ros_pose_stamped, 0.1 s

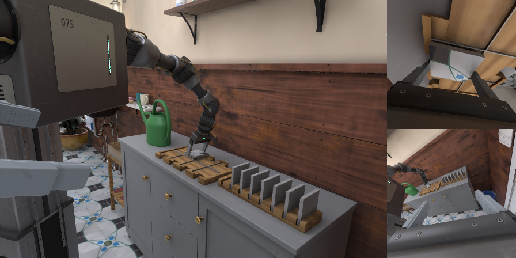R 344 -348 435, 35 87 -34, 86 -44 -26, 110. L 208 748 49, -32 19 -93, -61 -79 4, 99. Base. Camera 536 -524 505, -26 94 -24, 96 27 2
right_pose: {position: {x: 0.3438, y: -0.3477, z: 0.4352}, orientation: {x: -0.736, y: -0.360, z: -0.425, w: 0.385}}
right_gripper: {position: 0.1100}
left_pose: {position: {x: 0.2084, y: 0.7478, z: 0.0491}, orientation: {x: -0.929, y: 0.318, z: 0.183, w: 0.039}}
left_gripper: {position: 0.0993}
base: {forward: 0.0000, left: 0.0000, turn_left: 0.000}

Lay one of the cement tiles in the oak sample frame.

right_pose: {position: {x: 0.3440, y: -0.3480, z: 0.4350}, orientation: {x: -0.736, y: -0.360, z: -0.425, w: 0.385}}
left_pose: {position: {x: 0.2098, y: 0.7466, z: 0.0448}, orientation: {x: -0.927, y: 0.314, z: 0.195, w: 0.057}}
left_gripper: {position: 0.0896}
